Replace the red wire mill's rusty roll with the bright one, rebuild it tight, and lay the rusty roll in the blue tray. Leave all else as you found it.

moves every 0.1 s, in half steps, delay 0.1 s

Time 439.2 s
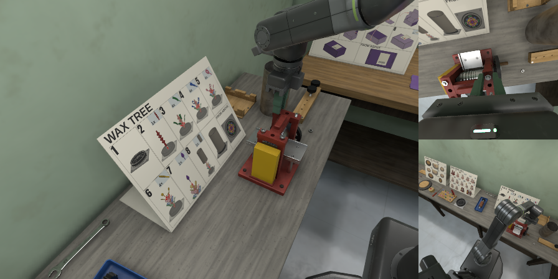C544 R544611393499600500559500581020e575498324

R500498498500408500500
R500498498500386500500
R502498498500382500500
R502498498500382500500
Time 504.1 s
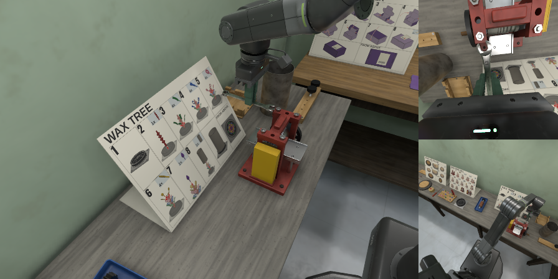C544 R526611403500600500444500417013e564506333

R500498496
hold
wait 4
R502496496
hold
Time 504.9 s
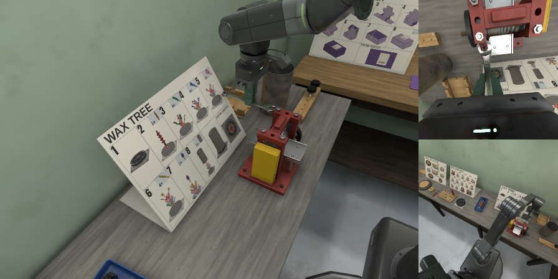C544 R525611403500600500444500417013e564506332

hold
hold
R504498500500502500500
R508498500500506500500
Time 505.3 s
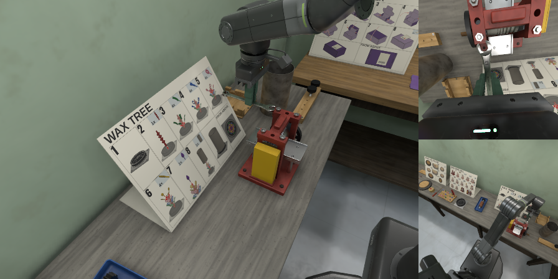C544 R526611403500600500444500417013e564506332

R510498499500506500500
R512498495
R512498495
R514498493
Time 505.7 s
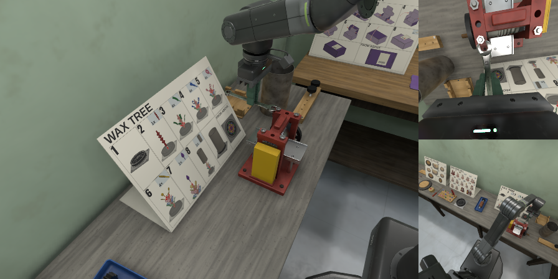C544 R527611403500600500442500419013e565505332

R518498491
R512496491500498500500
R510498493
hold
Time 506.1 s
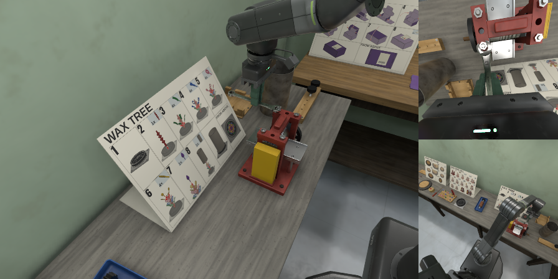C544 R530611402500600500443500418013e567504331

hold
R506498506500516500500
R513498513500532500500
R517498515500538500500
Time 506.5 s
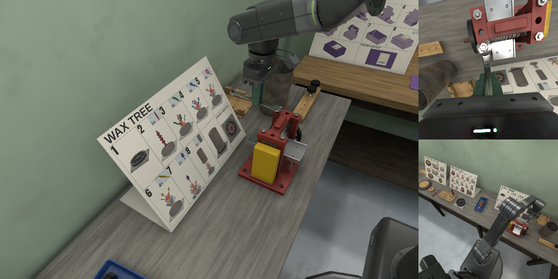C544 R531611403500600499434500425013e567505332

R519498515502540500500
R519498513502540500500
R521498511502540500500
R523498511500540500500
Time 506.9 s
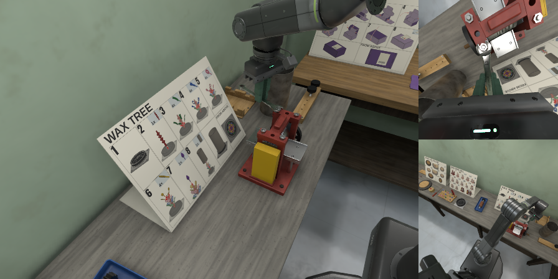C544 R535611406500600500415500447013e568505334

R522498509500540500500
R524500509500540498500
R526498507502542498500
R528498505502542498500
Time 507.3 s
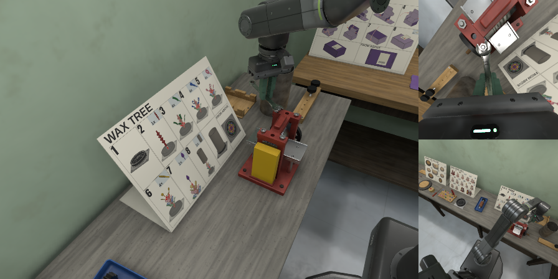C544 R538611408500600499405499469013e570505335

R528500503500542498500
R528500501500542498500
R530500498500542498500
R530498498500542498500
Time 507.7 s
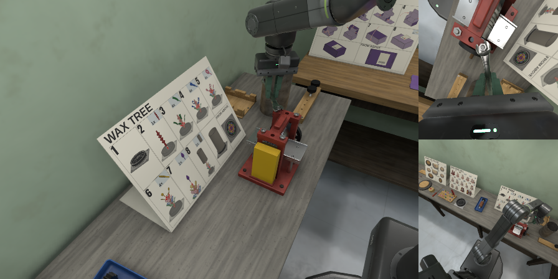C544 R543611409500600500400500501013e572504335

R530498496500542498500
R530498494500542498500
R534498490500544498500
R533498488500544498500
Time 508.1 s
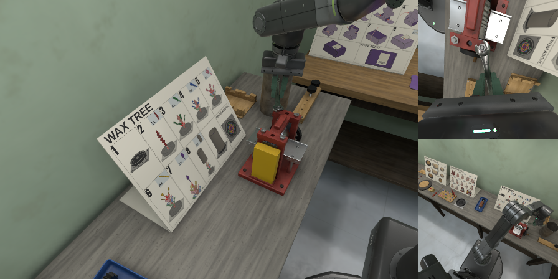C544 R548611409499600500404499529013e575503334

R531498486500544496500
R531500484498544496500
R531498482498544496500
R529498480498544496500
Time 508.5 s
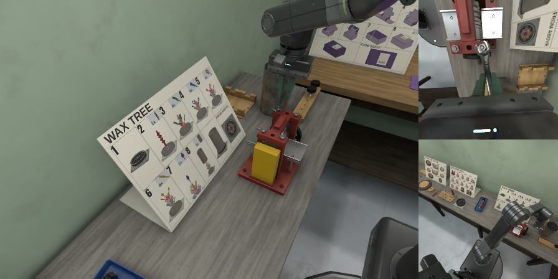C544 R552611407499600501417499556013e577501333

R527498479498542496500
R521498483498528496500
hold
hold
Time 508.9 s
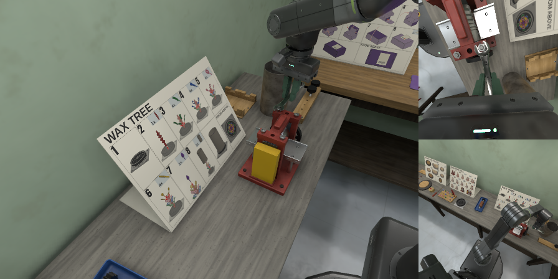C544 R554611406499600501427498569014e578500331

R502498496498486496500
R496498504498470496500
R497500514498476498500
R503500522498488500500
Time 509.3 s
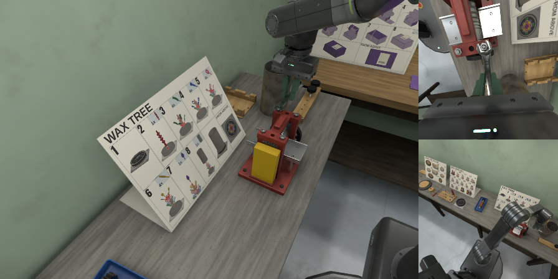C544 R554611408500600500419500558013e577502333

R509492524
R509484520500496500500
R502474504502484500500
R495466484502468500500
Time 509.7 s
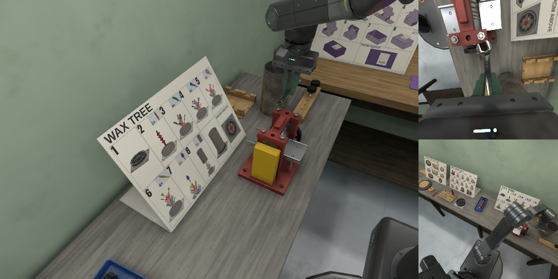C544 R555608412500600500415500553013e578502335

R488468461500438500500
R483476447500412500500
R481484439500398500500
R481488437500396500500
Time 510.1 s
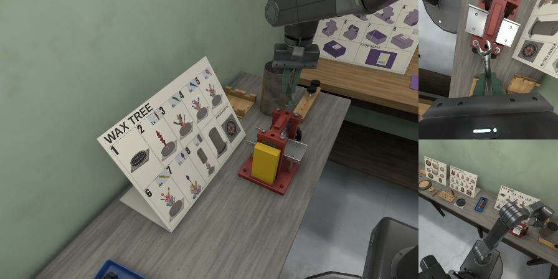C544 R552603402500600500400500497013e579498326

R481490439500396500500
R481492439500394500500
R481494439500394500500
R481494439500396500500
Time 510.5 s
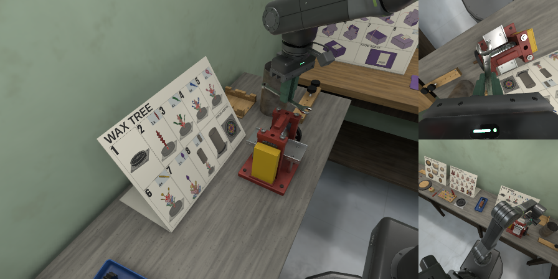C544 R548602389500600501431500427013e580494317

R481496439500396500500
R481498437498394500500
R481498437498394500500
R481500439500394500500
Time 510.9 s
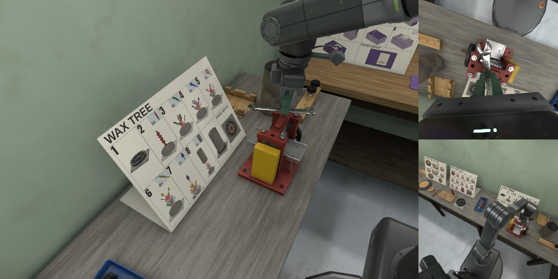C544 R543601376500600500503500400013e582491310

R479500441500396500500
R481502439500396500500
R483504439500394500500
R483506439500394500500
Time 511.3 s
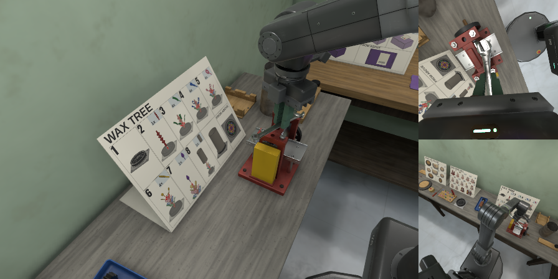C544 R539602363500600501572500431013e584490303

R479508441498396500500
R481512443498400500500
R486520453498420502500
R490526466500444502500
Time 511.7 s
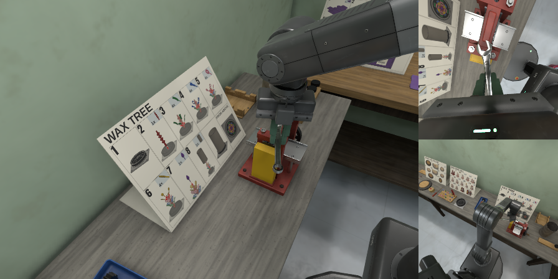C544 R535605352500600500600500495013e584489299

R495528484500472500500
R500526496500490500500
R502516500
hold
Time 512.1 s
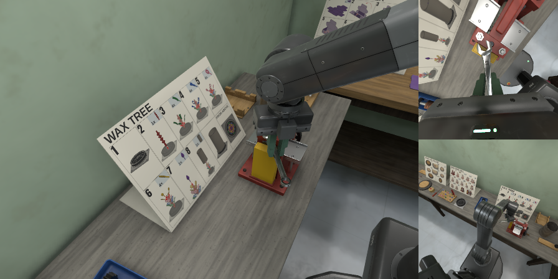C544 R534611350500600500600500508013e581490300

hold
hold
hold
R500500500
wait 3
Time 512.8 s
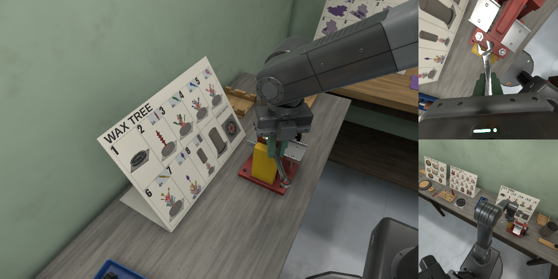C544 R534611350500600500600500508013e581490300

R498498502500502500500
R494498504500506500500
R492498506500508500500
R494498508
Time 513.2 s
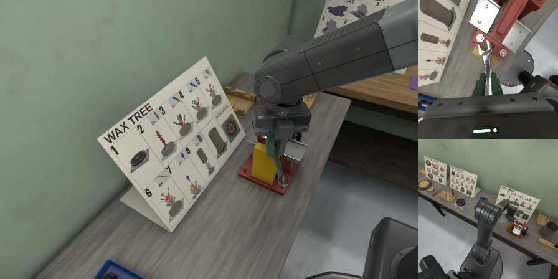C544 R533611351500600500600500505013e581490300

R498500508
R499500512500498500500
R499498512
R499498510500498500500
